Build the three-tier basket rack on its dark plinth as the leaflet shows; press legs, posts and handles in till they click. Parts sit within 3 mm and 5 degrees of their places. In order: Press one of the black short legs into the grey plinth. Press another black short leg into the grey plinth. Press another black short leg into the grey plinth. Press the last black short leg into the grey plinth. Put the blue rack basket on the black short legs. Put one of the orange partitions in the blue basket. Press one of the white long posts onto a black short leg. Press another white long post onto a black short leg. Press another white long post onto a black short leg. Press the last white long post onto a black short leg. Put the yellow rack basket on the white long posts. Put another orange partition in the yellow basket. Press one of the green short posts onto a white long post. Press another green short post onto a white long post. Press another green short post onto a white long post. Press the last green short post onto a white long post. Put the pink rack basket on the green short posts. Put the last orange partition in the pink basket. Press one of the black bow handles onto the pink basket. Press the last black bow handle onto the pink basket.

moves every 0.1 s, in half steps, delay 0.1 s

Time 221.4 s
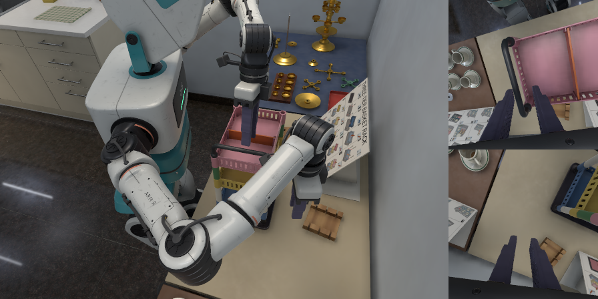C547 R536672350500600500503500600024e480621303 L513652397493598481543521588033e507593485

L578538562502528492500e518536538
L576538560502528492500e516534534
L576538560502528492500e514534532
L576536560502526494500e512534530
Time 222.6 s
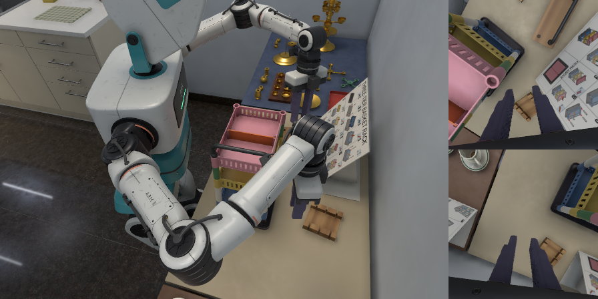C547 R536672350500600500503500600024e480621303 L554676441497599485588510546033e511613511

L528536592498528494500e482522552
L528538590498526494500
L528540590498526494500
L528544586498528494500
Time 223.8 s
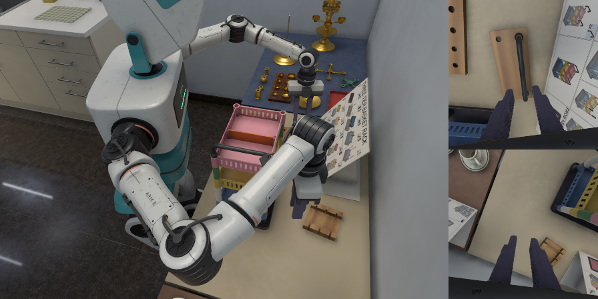C547 R536672350500600500503500600024e480621303 L567718480498598480600501494033e504637530

L500532498
hold
hold
L500518502e500500498
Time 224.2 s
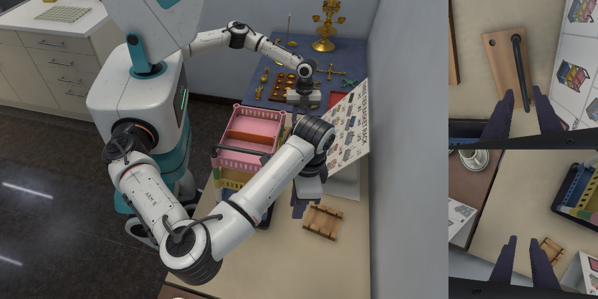C547 R536672350500600500503500600024e480621303 L567726480498598479600500490033e505641529

L500538502502498500500
L500544502
L500538500
L500530500500500498500
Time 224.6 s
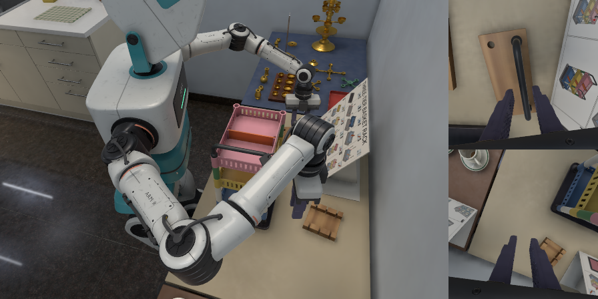C547 R536672351500600500503500600024e480621303 L567733480498598480600500491033e505643527

L502524500
L500512500
hold
L500500500
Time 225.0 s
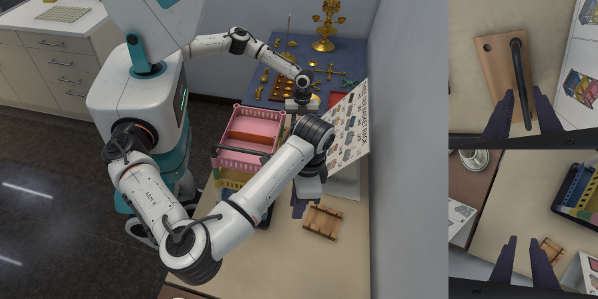C547 R536672351500600500503500600024e480621303 L567738480499598480600500491033e505646526

L500500500500500500467
L500500500
hold
hold
hold
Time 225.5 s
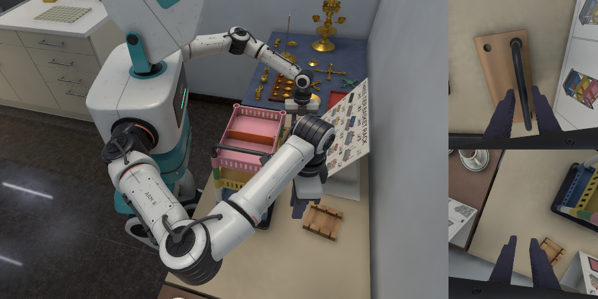C547 R536672350500600500503500600024e480621303 L567738480499598480600500491019e505646527

hold
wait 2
L500480500
L500456498
L496438496500496500500
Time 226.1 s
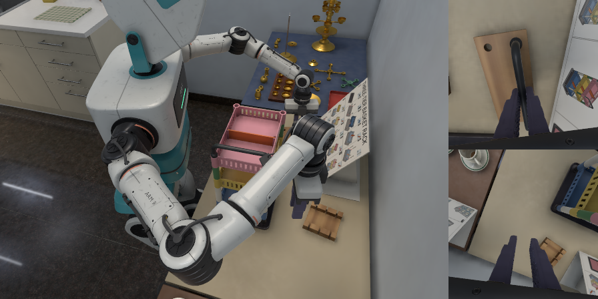C547 R536672351500600500503500600024e480621303 L567735480499598480600499491011e505644528

L488430492500490500500e490458522
L474418482500480502500e484450528
L464412472500470502500e482450530
L460414468500464502500
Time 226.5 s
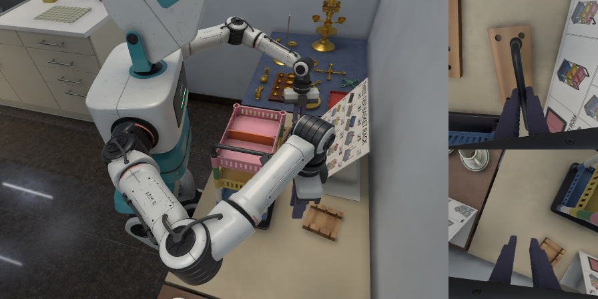C547 R536672351500600500503500600024e480622303 L563718477501598480600499503011e502634534

L458418468500464502500
L458420468500464502500
L456420468498462502500
L458420466498462500500
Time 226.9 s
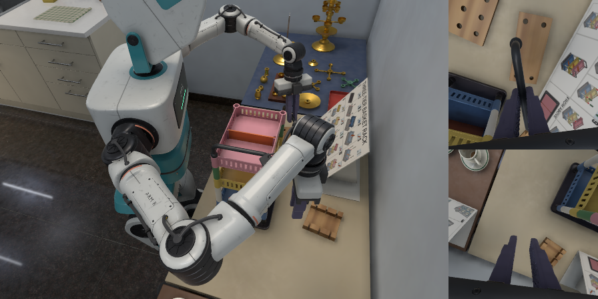C547 R536672351500600500503500600024e480622303 L555703471506598481596499527011e499628537

L458420466500464502500e492454500
L458420468500464502500
L458420468500462502500
L458422468500462502500
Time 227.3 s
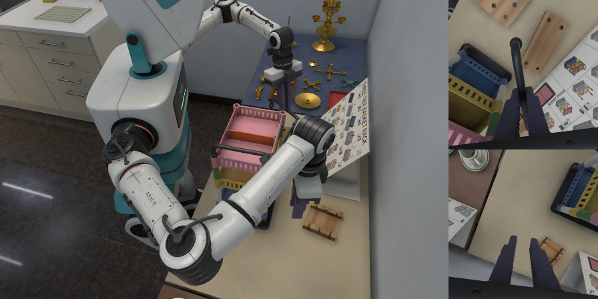C547 R536672350500600500503500600024e480621303 L546685464512598483585499553011e496618538

L456422468500462502500
L458420468500462500500e496446482
L458420466500464500500e496442476
L456420468500464502500e496444472
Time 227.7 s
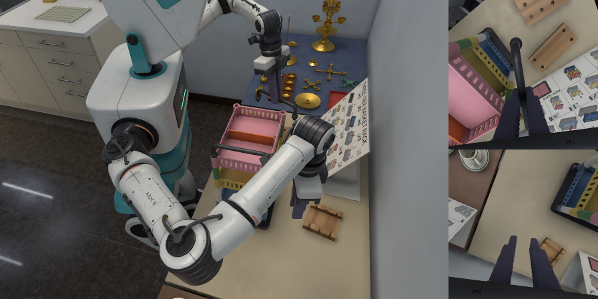C547 R536672351500600500503500600024e480621303 L536667457516598487566499575011e496608535

L456422468498462502500e494444468
L458430468498462500500
L460448470500466500500
L470486478500476502500
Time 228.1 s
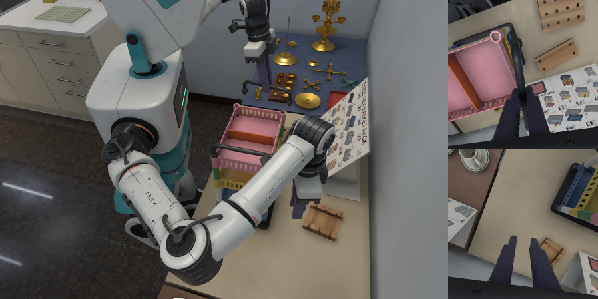C547 R536672350500600500503500600024e480621303 L526650450519598492543499590011e494596528

L482522486500484502500
L492524496
hold
L500500500
